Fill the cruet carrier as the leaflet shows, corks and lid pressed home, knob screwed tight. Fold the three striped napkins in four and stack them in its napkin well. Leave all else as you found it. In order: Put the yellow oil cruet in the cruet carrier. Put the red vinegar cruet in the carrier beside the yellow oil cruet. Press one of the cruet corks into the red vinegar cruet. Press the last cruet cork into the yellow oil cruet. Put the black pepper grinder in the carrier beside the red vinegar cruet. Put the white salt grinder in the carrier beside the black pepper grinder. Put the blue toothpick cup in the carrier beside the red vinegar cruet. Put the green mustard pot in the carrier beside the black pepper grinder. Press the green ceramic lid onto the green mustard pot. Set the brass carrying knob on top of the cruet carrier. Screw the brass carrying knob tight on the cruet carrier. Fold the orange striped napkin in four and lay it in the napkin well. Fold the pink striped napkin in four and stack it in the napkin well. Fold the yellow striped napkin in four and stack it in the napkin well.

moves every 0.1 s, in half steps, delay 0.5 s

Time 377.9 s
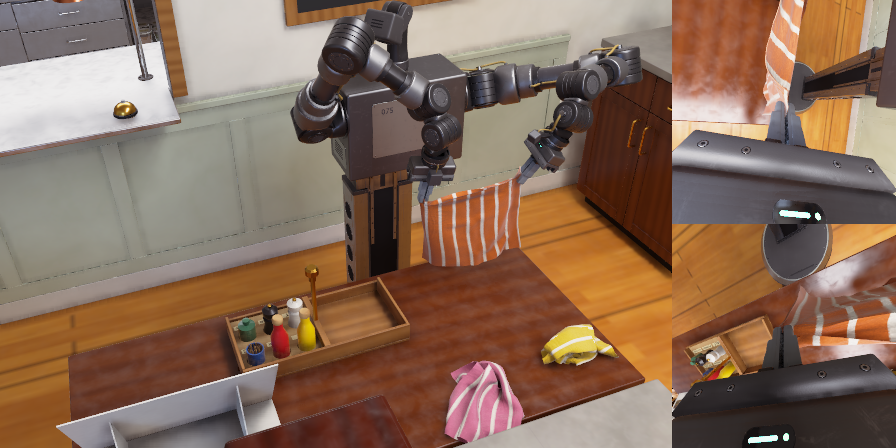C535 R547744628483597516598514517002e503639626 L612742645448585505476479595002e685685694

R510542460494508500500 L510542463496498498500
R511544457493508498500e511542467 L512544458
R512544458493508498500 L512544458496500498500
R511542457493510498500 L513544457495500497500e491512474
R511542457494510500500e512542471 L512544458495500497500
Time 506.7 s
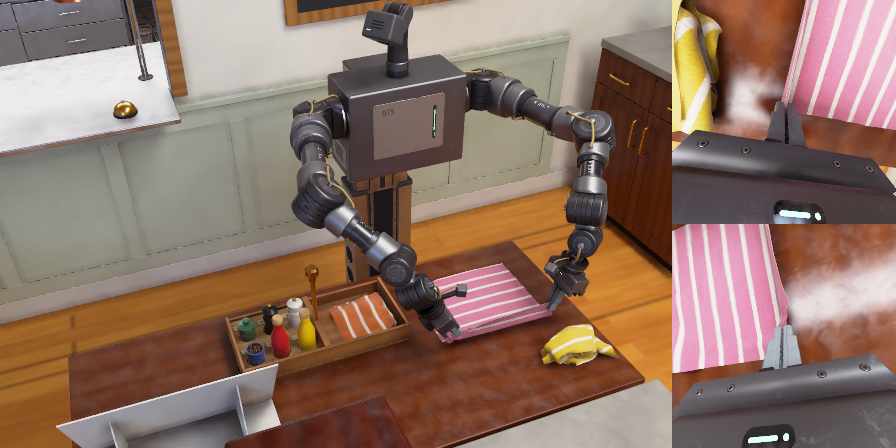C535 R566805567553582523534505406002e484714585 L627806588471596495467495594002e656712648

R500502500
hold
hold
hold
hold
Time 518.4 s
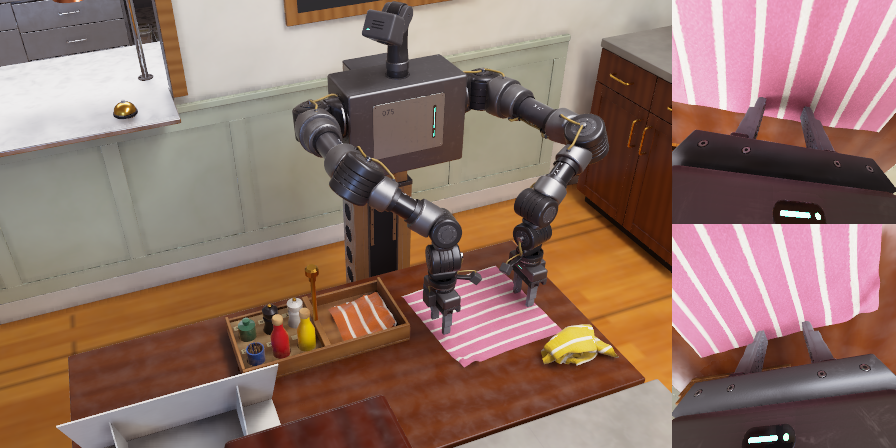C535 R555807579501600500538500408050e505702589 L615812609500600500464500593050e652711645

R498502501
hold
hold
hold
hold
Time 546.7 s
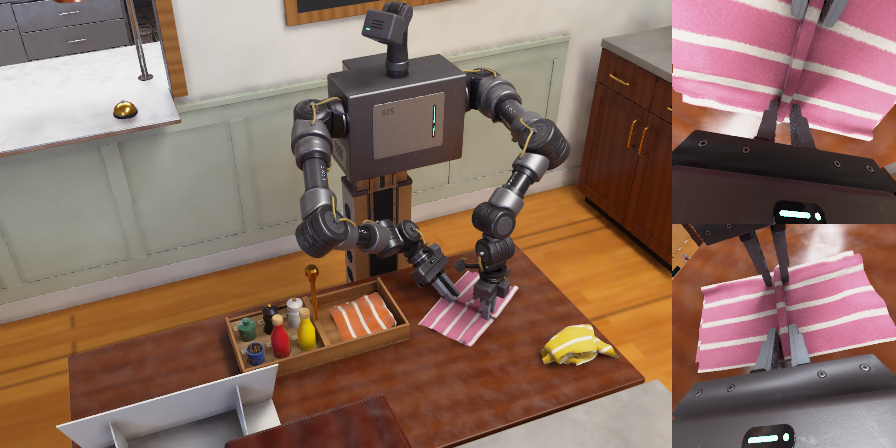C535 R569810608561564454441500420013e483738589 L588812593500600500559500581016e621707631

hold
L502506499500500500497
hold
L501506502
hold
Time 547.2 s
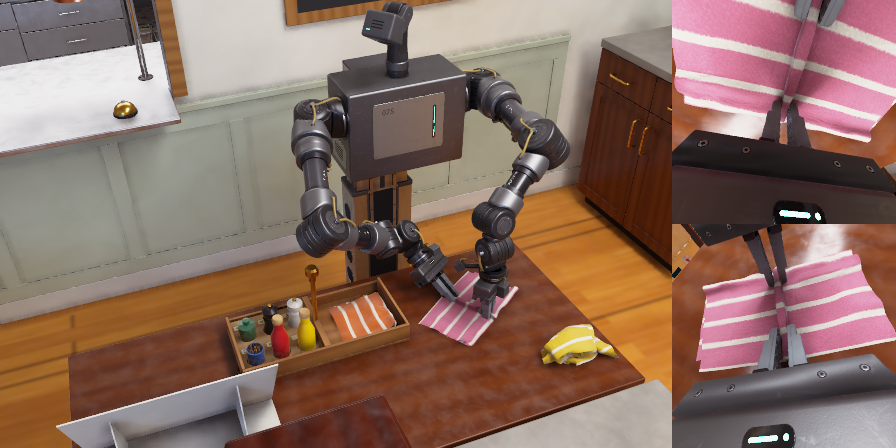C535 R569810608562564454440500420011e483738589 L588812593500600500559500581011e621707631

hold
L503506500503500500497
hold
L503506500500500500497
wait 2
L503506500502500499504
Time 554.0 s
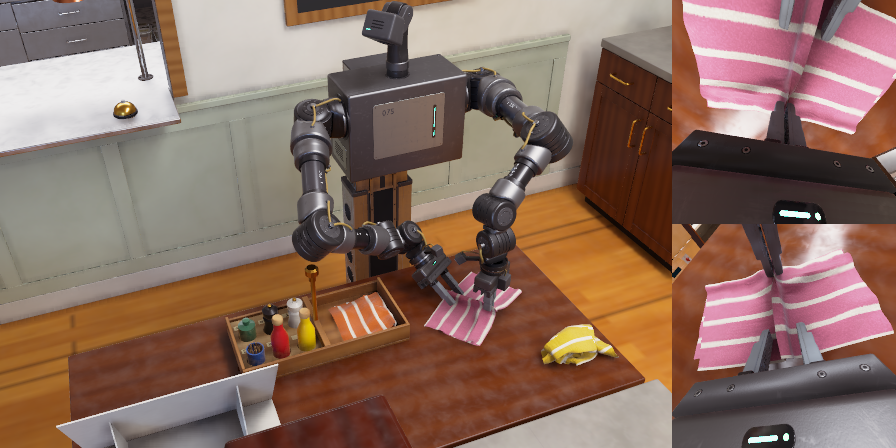C535 R570810607562564454441500420035e480741590 L588806593500600500559500581003e622702632

hold
R497506500501500502497
hold
R499506498501500502497
hold
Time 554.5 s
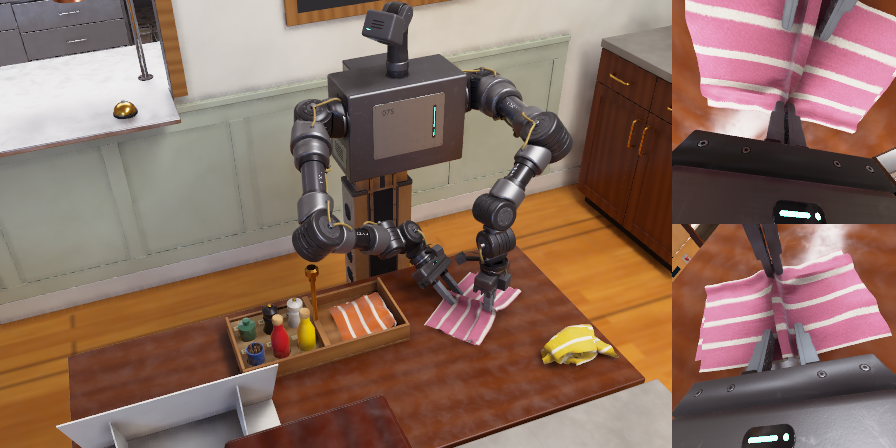C535 R570810607561564454441500420026e480741590 L588806593500600500559500581003e622702632

R499506498498500501497
hold
R500506500501500502497
R500506500501500502500
R498506501501500502497
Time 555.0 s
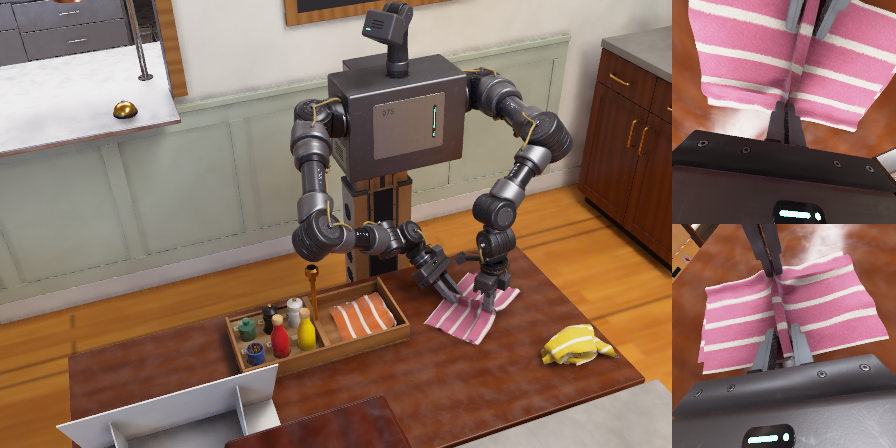C535 R570810607562564455441500420021e480741590 L588806593500600500559500581003e622702632

hold
R498506501500500500497
hold
hold
hold
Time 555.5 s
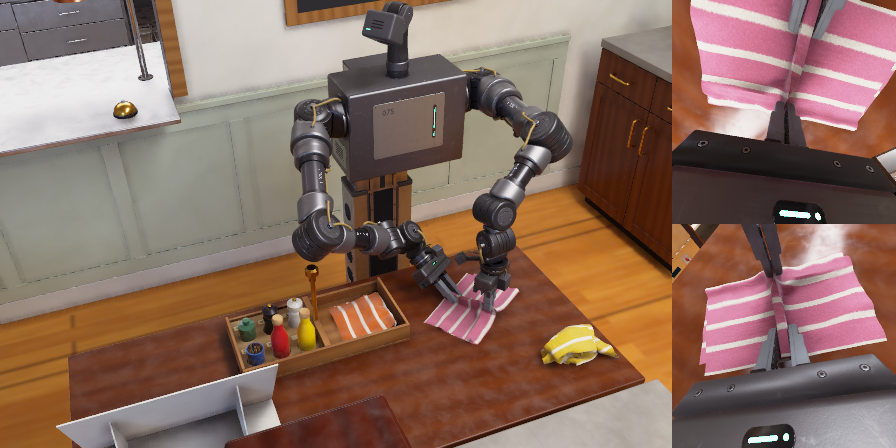C535 R570810607562564454440500420012e480741590 L588806593500600500559500581003e622702632

hold
hold
R499506498500500503495
R499506498500500503495
R497506500501500502495
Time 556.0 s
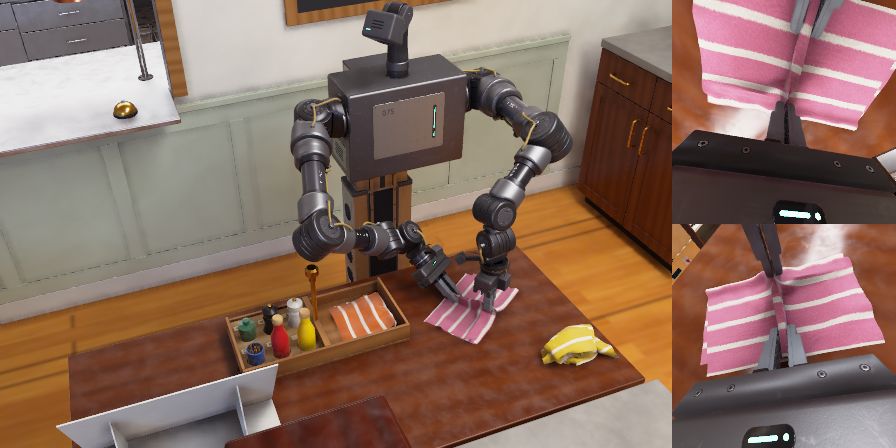C535 R570810607562564454440500420011e480741590 L588806593500600500559500581003e622702632

R498506501501500502495
R498506501501500502495
R500506500501500502495
hold
hold
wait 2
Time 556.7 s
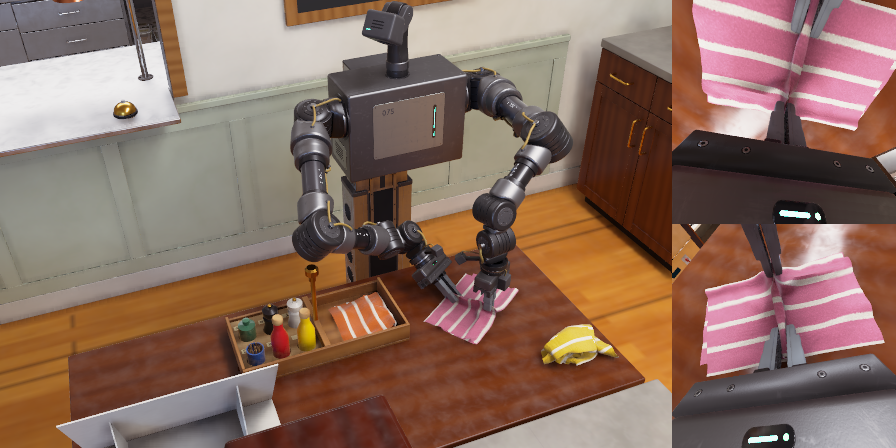C535 R570810607562564454440500420009e480741590 L588806593500600500559500581003e622702632

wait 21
R500502500500500500536
R500502500500498503500
R500498500
R497494500
R496492498
R495494494
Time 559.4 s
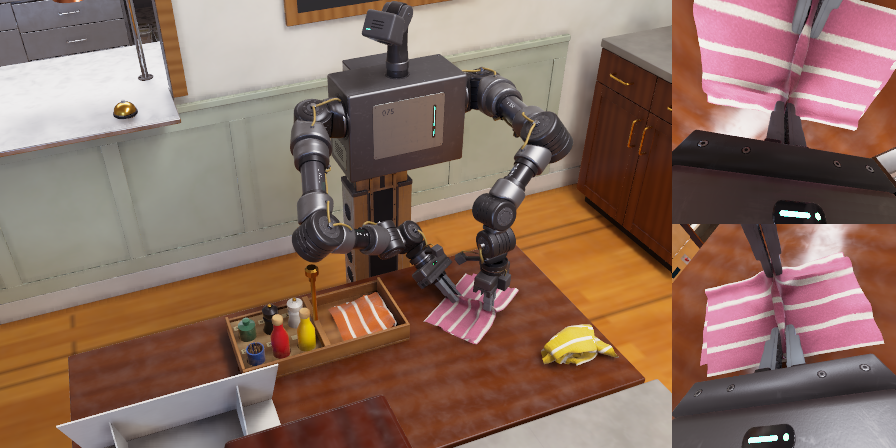C535 R570810607561564454440500420015e480742590 L588806593500600500559500581003e622702632

R495496494
R496498495
hold
hold
R500500500
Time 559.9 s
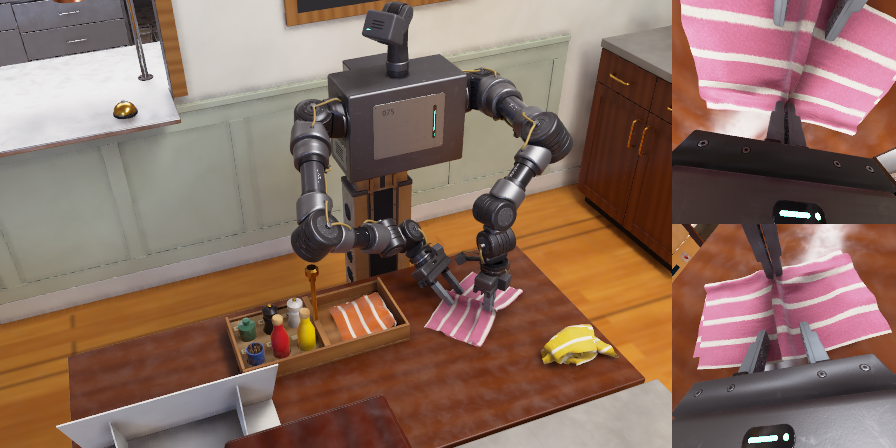C535 R570809606561565455441499419044e479741590 L588806593500600500559500581003e622702632

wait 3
R501500502
R503502503500502500500
R504504505
hold
R501502502
hold
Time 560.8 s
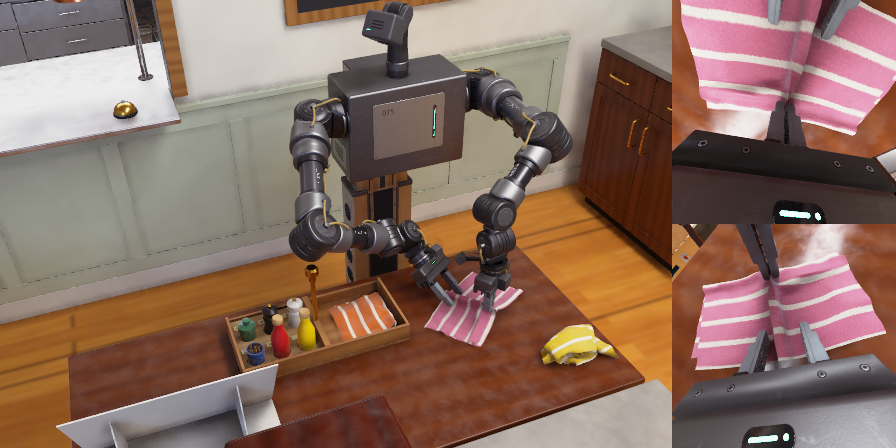C535 R569809606561565455441499419044e478741590 L588806593500600500559500581003e622702632

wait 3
R500502500
R500506500
hold
R501506502
R500506500
hold
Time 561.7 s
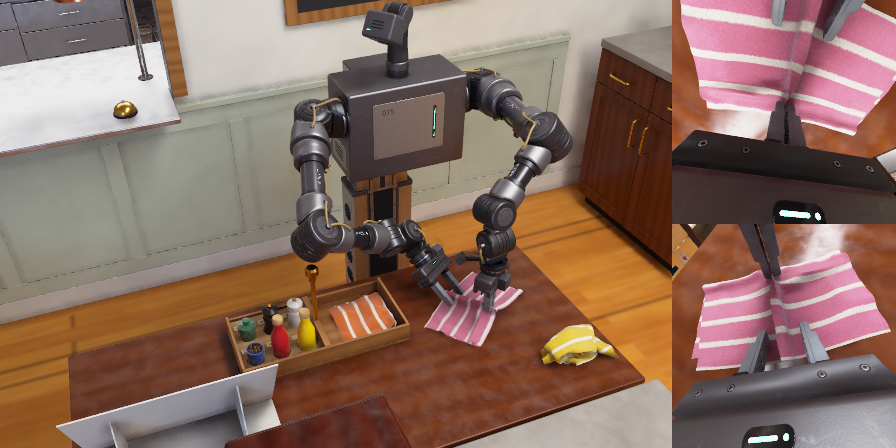C535 R570810606561565454440499420044e479742590 L588806593500600500559500581003e622702632

R500506500
hold
hold
R500506500500500503497
hold
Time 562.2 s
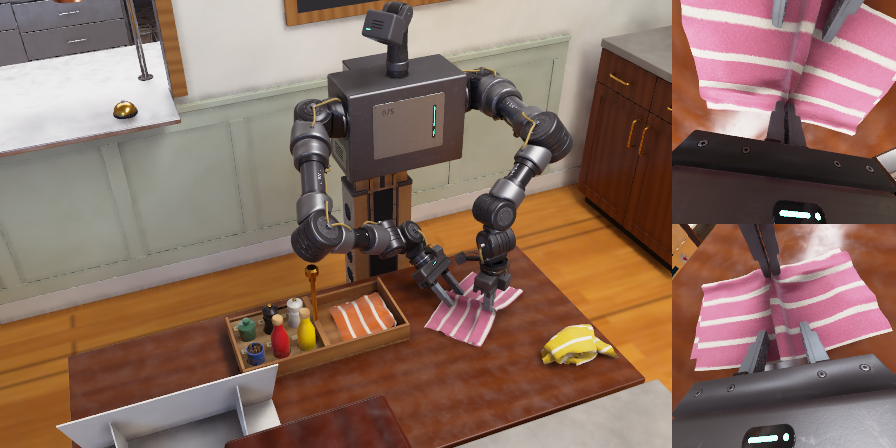C535 R570810606561565454440500420044e479742590 L588806593500600500559500581003e622702632

hold
R500506500500500500497
hold
R499506498498500501497
R499506498500500503500
R499506498501500502497
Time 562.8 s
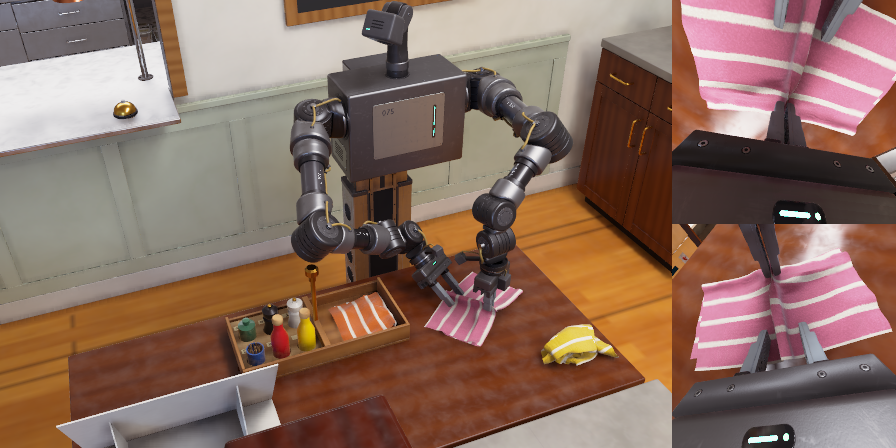C535 R570810606561565454440499420041e480742590 L588806593500600500559500581003e622702632

hold
R499506498498500501497
hold
R500506500500500503497
R500506500501500502500
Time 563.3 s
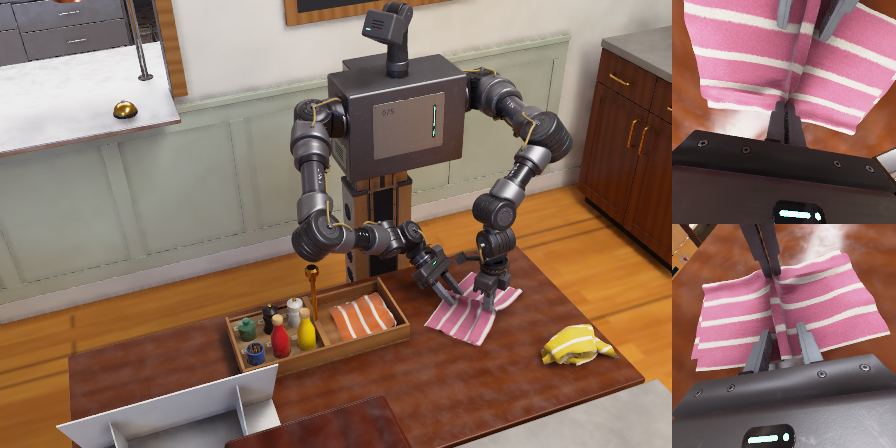C535 R570810606561565454440499420032e480742590 L588806593500600500559500581003e622702632

R499506498501500502497
hold
R499506498498500501497
hold
R497506500501500502497
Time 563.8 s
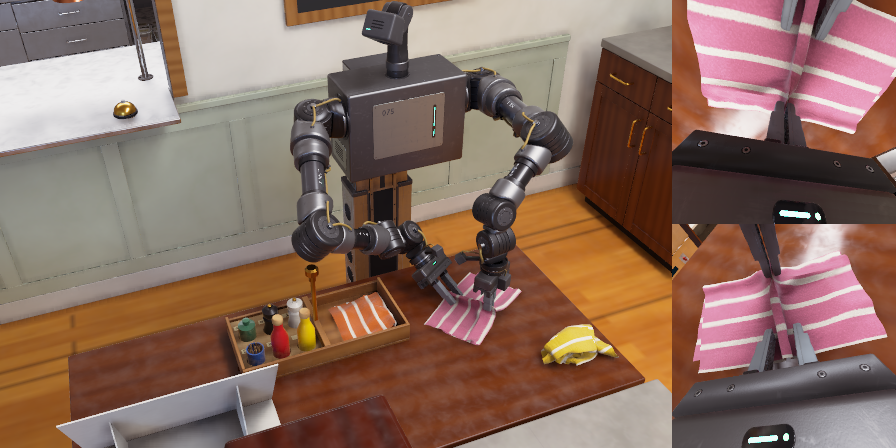C535 R570810606561565454440499420026e480742590 L588806593500600500559500581003e622702632

R497506500501500502500
R499506498501500502497
hold
R500506500501500502497
hold
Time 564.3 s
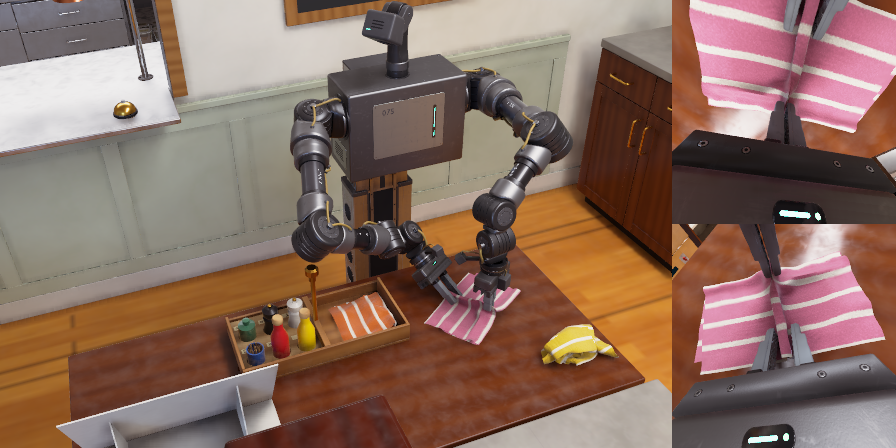C535 R570810606561564454440499420018e480742590 L588806593500600500559500581003e622702632

R498506501498500501497
hold
hold
R499506498501500502500
hold
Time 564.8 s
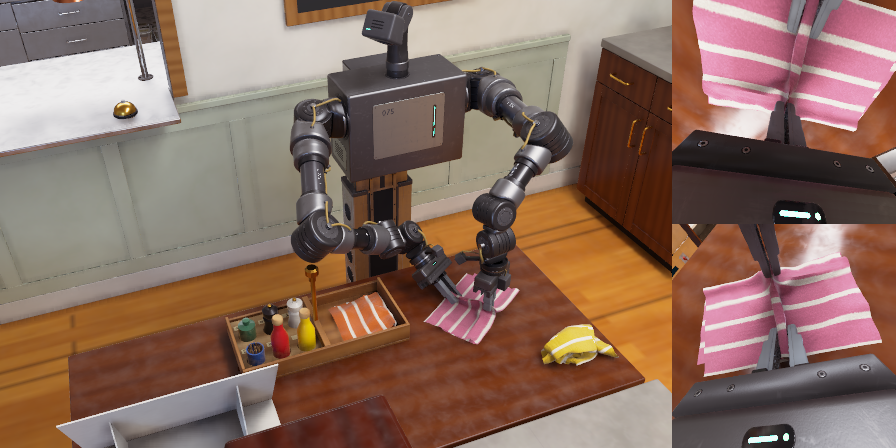C535 R570810606561565454440500420012e479742590 L588806593500600500559500581003e622702632

hold
hold
R500502500500500500540
R500502500501500502540
R500500500501500502540
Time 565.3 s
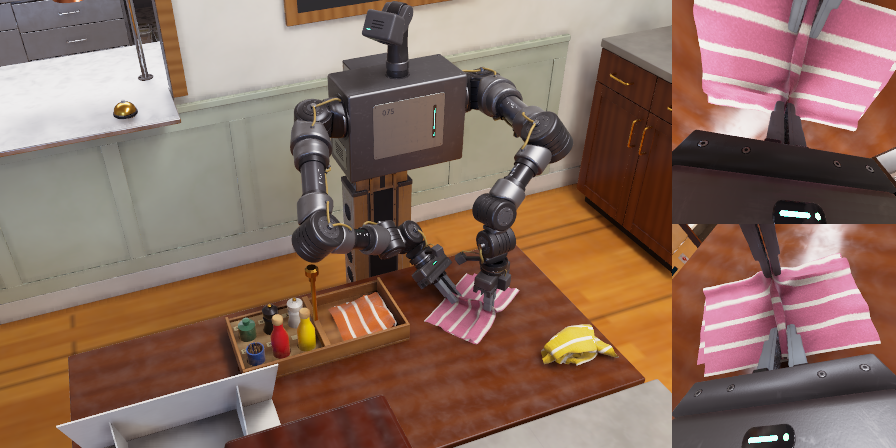C535 R570810606561565454440499420011e480742590 L588806593500600500559500581003e622702632

R497496500501500502540
R498492501500500500540
R498490501500500500540
R498492501500500500533
R497496503
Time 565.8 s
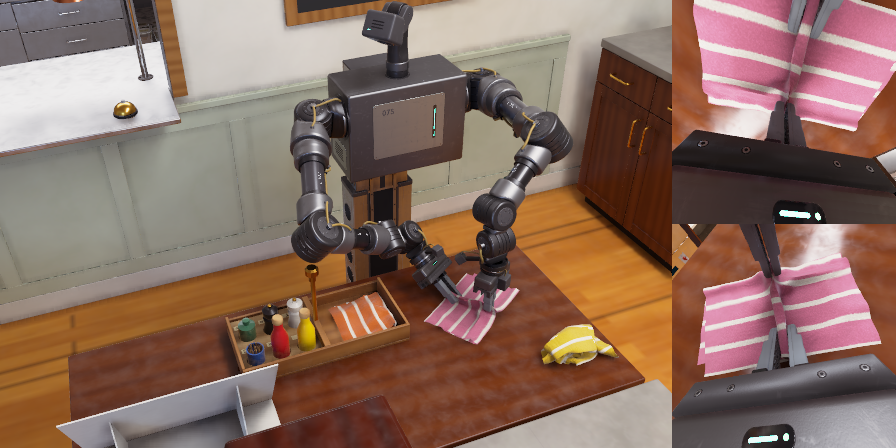C535 R570810606560565454440499420026e479742590 L588806593500600500559500581003e622702632

R495498504
R495500504
hold
hold
hold
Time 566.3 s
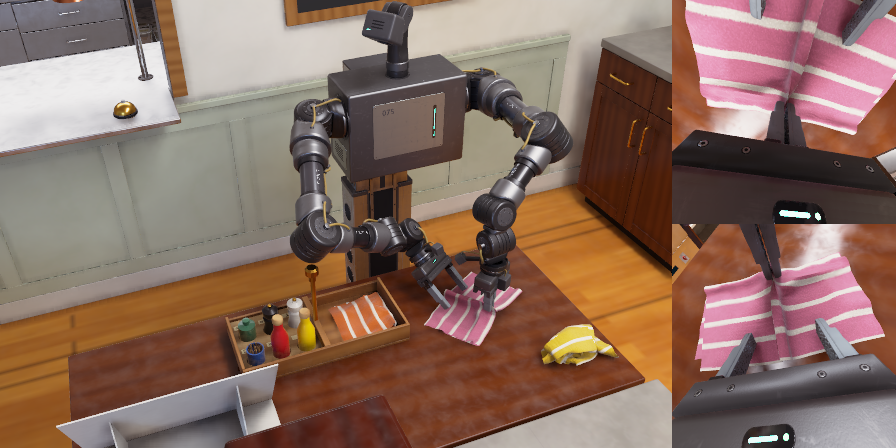C535 R570809607560565454440499420088e478742590 L588806593500600500559500581003e622702632

Re513482494
Re537456487
Re558432485
R501500502e569426489
Re574424495
Re579428504
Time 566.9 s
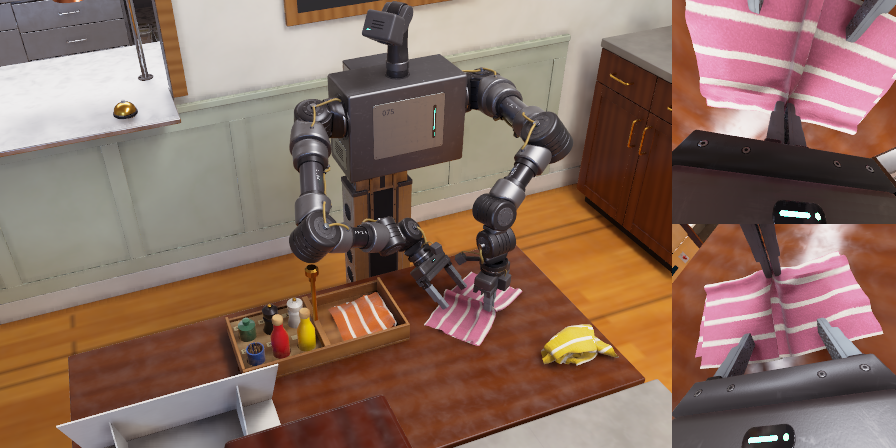C535 R569809607560565454440499420088e479741590 L588806593500600500559500581003e622702632

Re562444505
hold
hold
hold
R497502500e494506500
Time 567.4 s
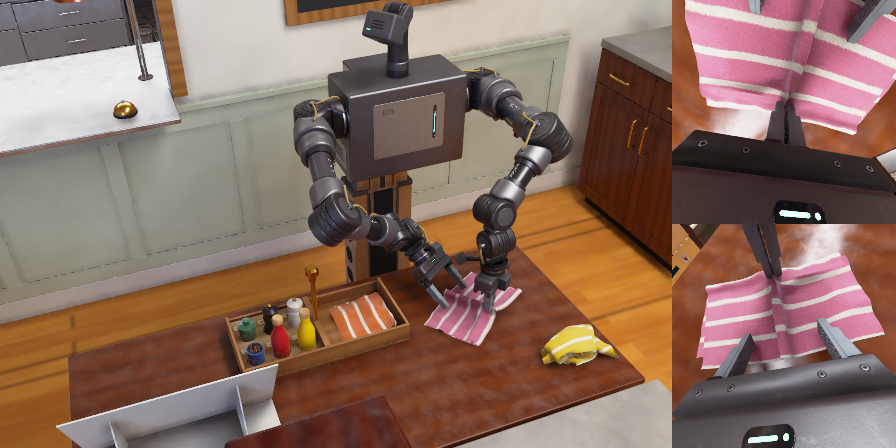C535 R569808607561565454440500420088e495724587 L588806593500600500559500581003e622702632

Re486514499
R500504500499500498500e485514497
R500504500e486518499
R499504498e486516499
R500504500e483518499
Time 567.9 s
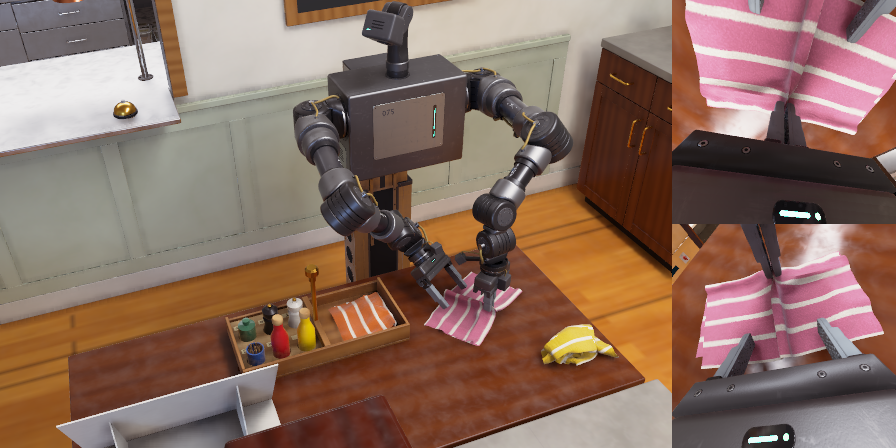C535 R569809607560565454440499420088e499721588 L588806593500600500559500581003e622702632

R501502502e492508499
Re497504500
hold
hold
hold
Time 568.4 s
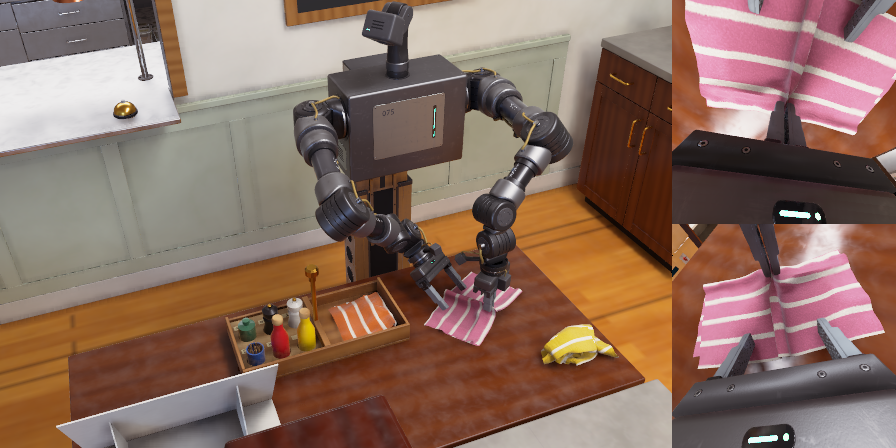C535 R569809607561565454440499420088e495725588 L588806593500600500559500581003e622702632

hold
R500502500
R500504500
R500506500
R500506500
R500506500
hold
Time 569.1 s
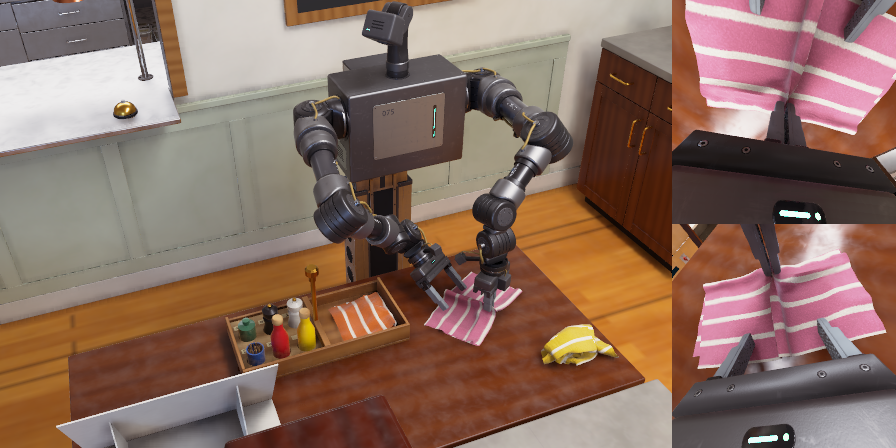C535 R569810607561565454440499420088e495726588 L588806593500600500559500581003e622702632

hold
hold
R500506500498498501497
hold
hold
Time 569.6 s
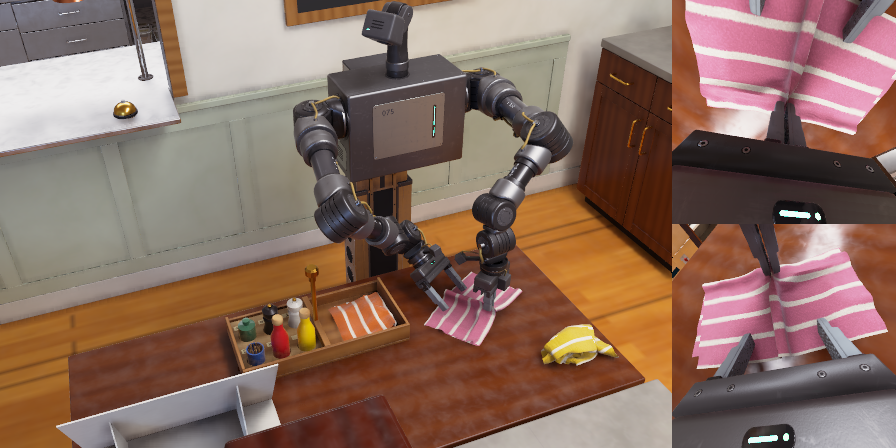C535 R569810607561564454440500420088e495726588 L588806593500600500559500581003e622702632

R499506498501500502497
hold
R499506498500500503497
hold
R499506498498500501497
hold
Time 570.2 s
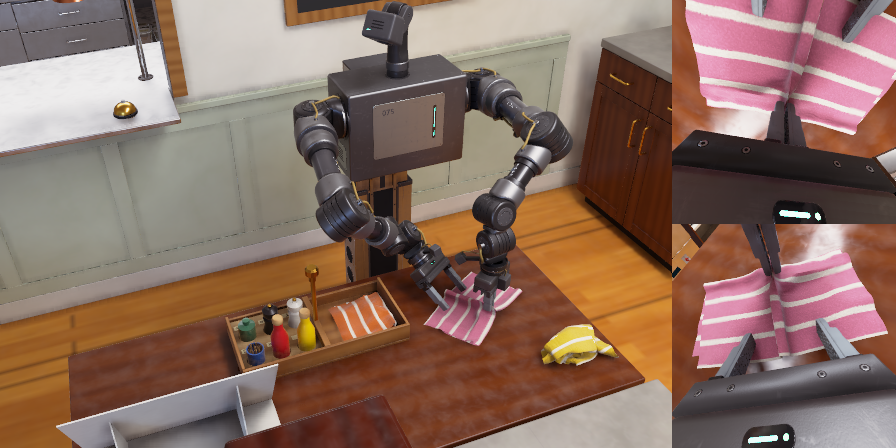C535 R569810607562564454441500420082e496725588 L588806593500600500559500581003e622702632

R497506500501500502497
hold
R497506500501500502497
R499506498498500501500
R500506500498500501497
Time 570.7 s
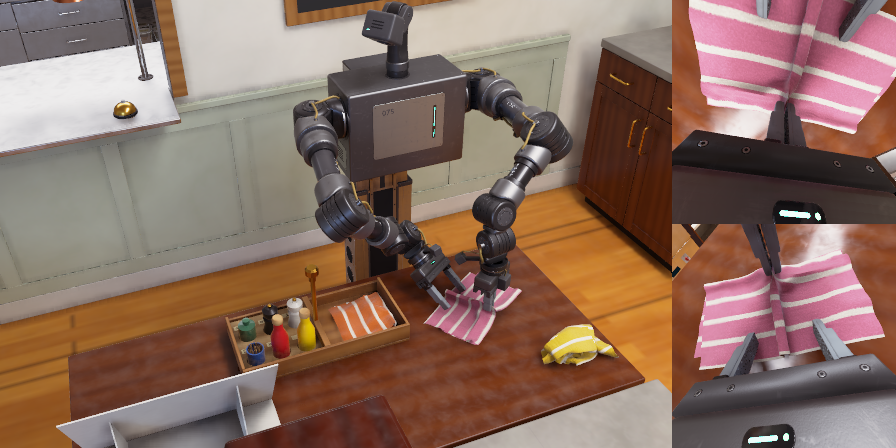C535 R569810607562564454441500420077e496725588 L588806593500600500559500581003e622702632

hold
R497506500501500502497
hold
R499506498501500502497
hold
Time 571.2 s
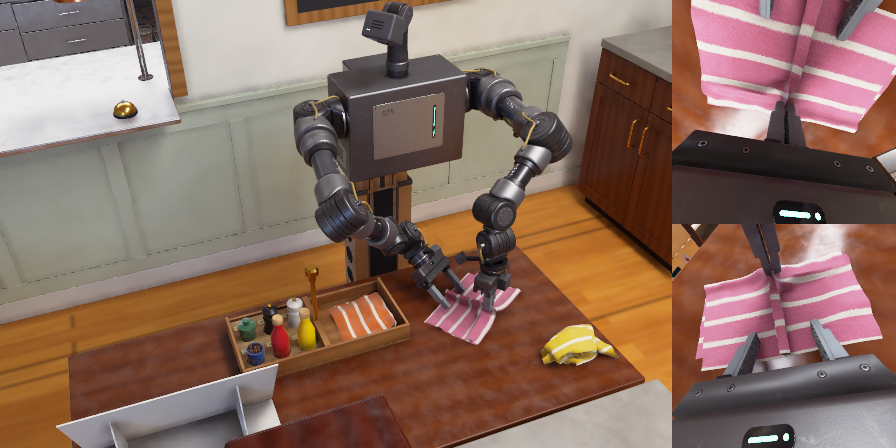C535 R569810607562564454441500420068e496725588 L588806593500600500559500581003e622702632

R499506498498500501497
hold
R499504498500500503497
R499506498501500502500
R497506500501500502497
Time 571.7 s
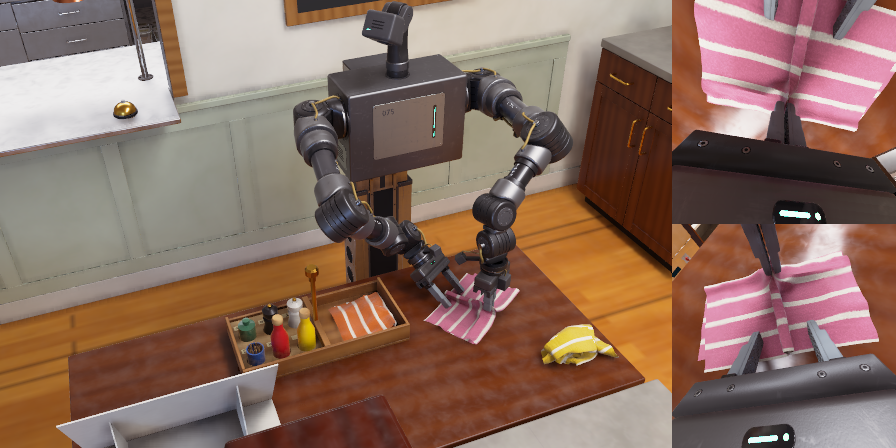C535 R569810607562564454441500420063e495725588 L588806593500600500559500581003e622702632

hold
R500506500498500501497
hold
R499506498501500502497
R499506498501500502500
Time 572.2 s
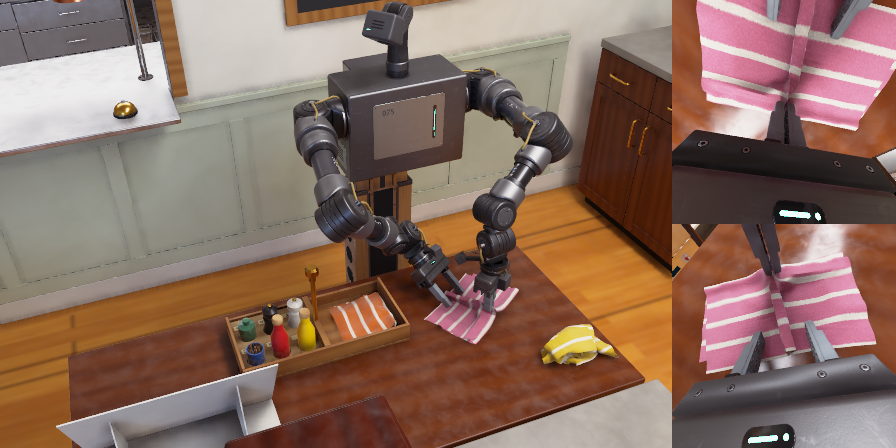C535 R569810607562564454441500420054e495725588 L588806593500600500559500581003e622702632

R499506498501500502497
hold
R497506500498500501497
hold
R499506498501500502497
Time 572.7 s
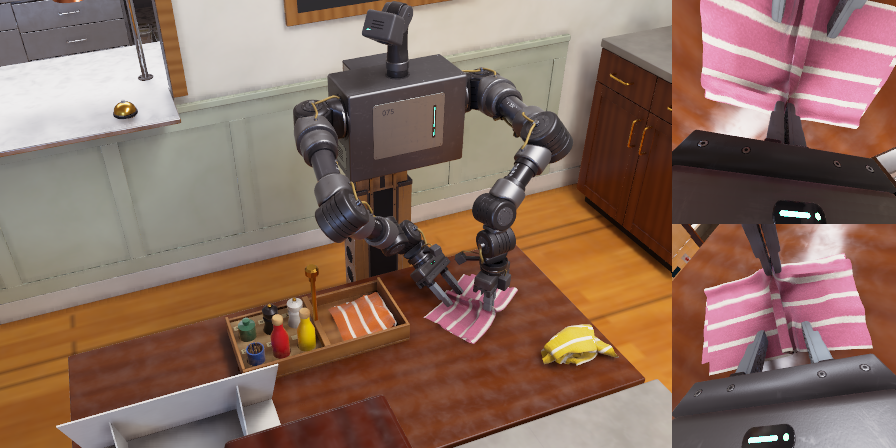C535 R569810607562564454441500420048e495726588 L588806593500600500559500581003e622702632

R499506498501500502500
R499506498501500502497
hold
R500506500501500502497
hold
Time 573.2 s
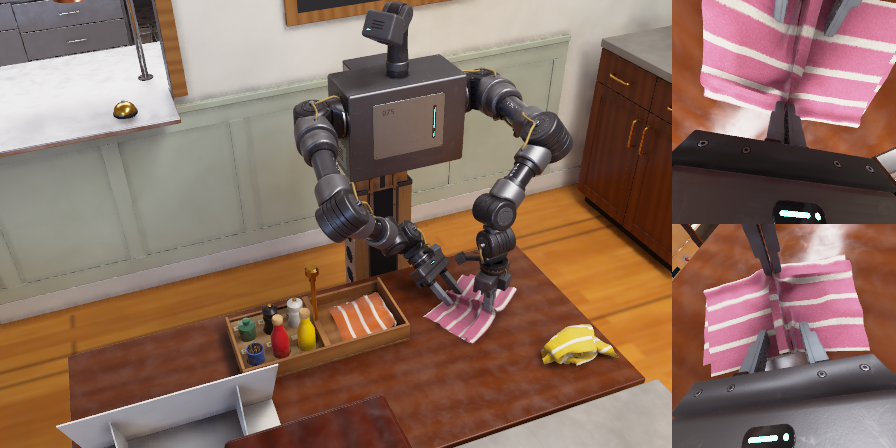C535 R569810607562564454441499420040e495726588 L588806593500600500559500581003e622702632

R497506500500500500497
hold
R499506498498500501497
R500506500
R500506500501500502497
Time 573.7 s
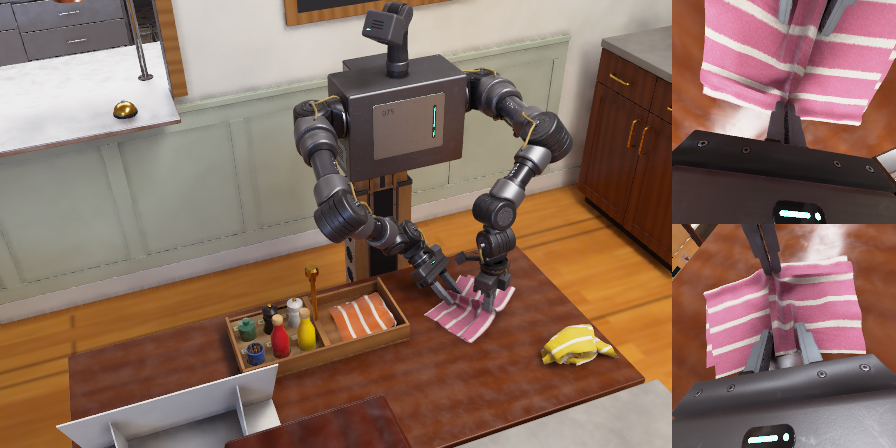C535 R569810607561564454441500420034e495726588 L588806593500600500559500581003e622702632

hold
R499506498501500502497
hold
R499506498500500503497
hold
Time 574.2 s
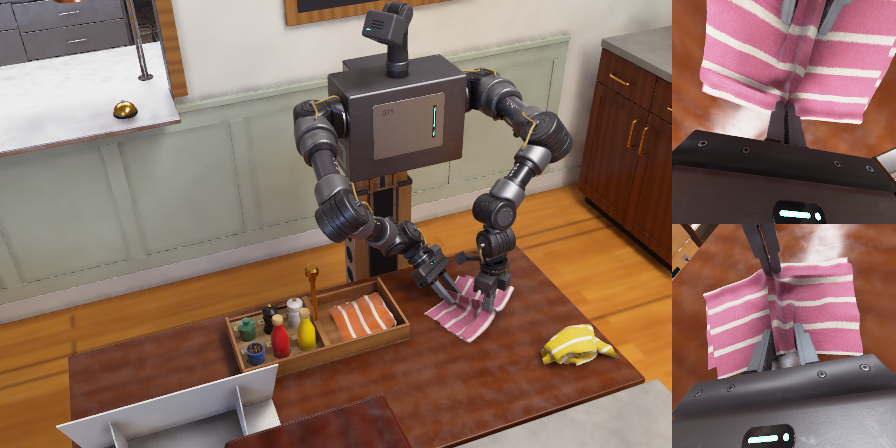C535 R569810607562564454441499420026e495726588 L588806593500600500559500581003e622702632

R497506500500500500497
hold
R500506500501500502497
R500506500
R500506500501500502497
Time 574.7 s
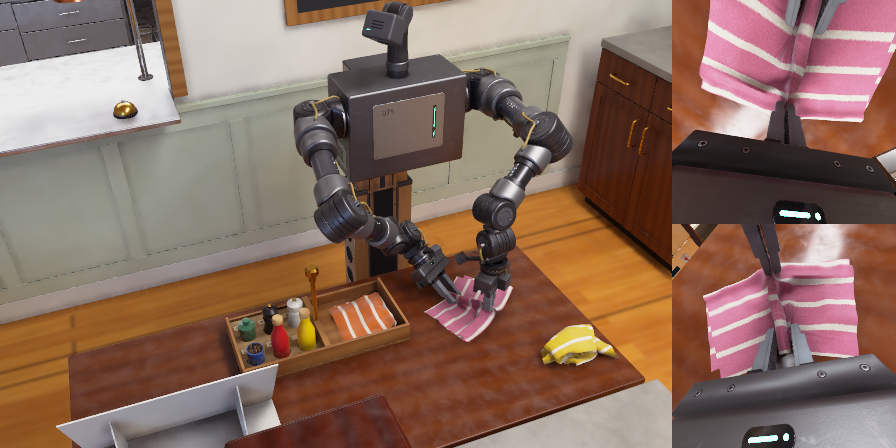C535 R569810607561564454441499420020e495726588 L588806593500600500559500581003e622702632

hold
hold
hold
R500500500500500500534e492506499
R499500498e483512499
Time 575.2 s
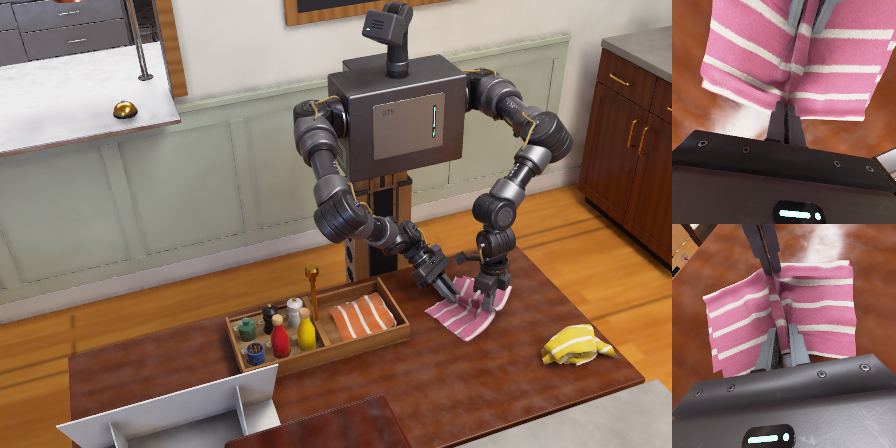C535 R569810607561564454440500420014e495726588 L588806593500600500559500581003e622702632

R499498498e477516498
R499494498e475516498
R500490503500500503500e475516498
R501488502e477518501
R505492503e483520501
R508498504e487522503
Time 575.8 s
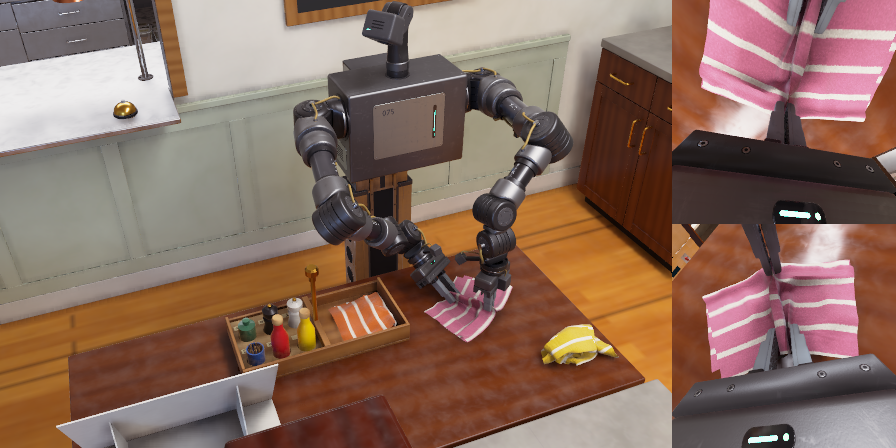C535 R569810607561564454440500420032e492728588 L588806593500600500559500581003e622702632

R508500504
R505500503
hold
hold
hold
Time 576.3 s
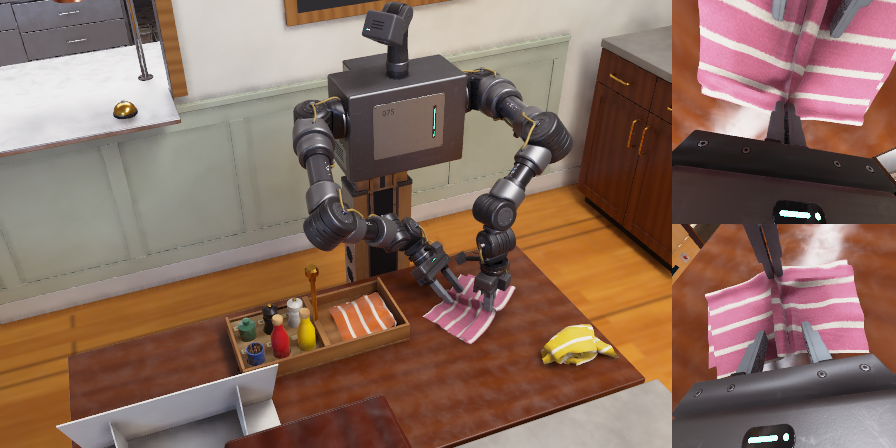C535 R570808607561565454441499420048e487732588 L588806593500600500559500581003e622702632

hold
Re526472496
R501500502e553448497
Re574428500
Re577430508
Re580430514
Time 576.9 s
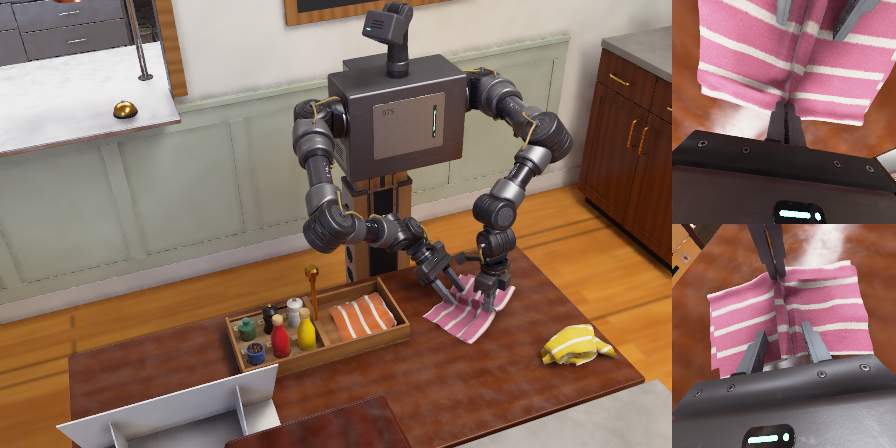C535 R571808608561565454440499420048e487733588 L588806593500600500559500581003e622702632

Re556454513
hold
hold
R499500498
hold
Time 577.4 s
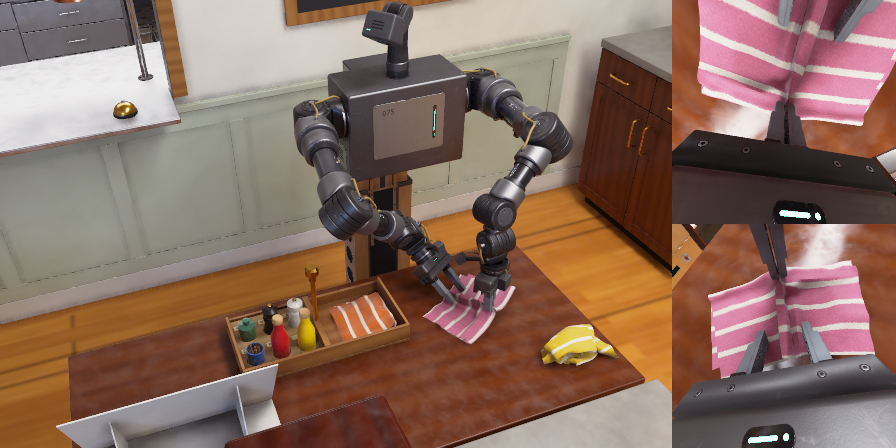C535 R571808608561565454441499420048e503719589 L588806593500600500559500581003e622702632

R500500500
R501500502500500500520
R498500501503500503500e482512494
R500500503507500505500e471520493
R500500500508500509500e465526490
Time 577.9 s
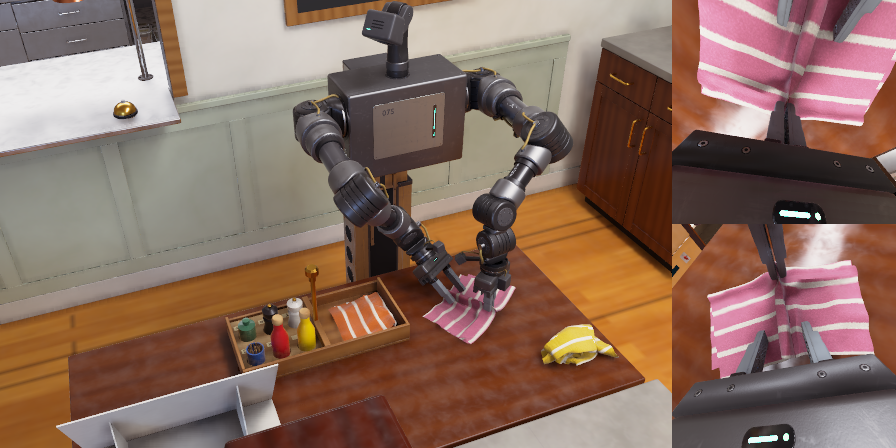C535 R571808608561565454441499420048e506716590 L588806593500600500559500581003e622702632

R500498500509500511500e478518495
R500498500510502512500
R500498500509502511500
R502498499505500509500
R502500499502500506500
